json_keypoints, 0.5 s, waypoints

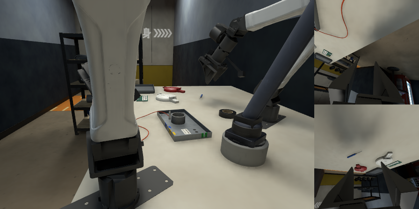R 320 -301 116, 58 4 -82, -16 98 -6, 75. L 303 221 97, 55 -11 -83, -2 99 -14, 45. Camera -164 385 241, 77 -57 -30, -60 -80 0
{"right": {"points": [250.9, -306.5, 213.9, 327.7, -348.1, 118.8, 312.2, -254.5, 112.9]}, "left": {"points": [236.8, 233.4, 196.4, 302.1, 252.8, 92.4, 303.7, 188.5, 101.7]}}

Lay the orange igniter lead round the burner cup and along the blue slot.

{"left": {"points": [194.5, 120.2, 154.7, 278.5, 143.0, 66.5, 277.5, 81.2, 71.4]}}
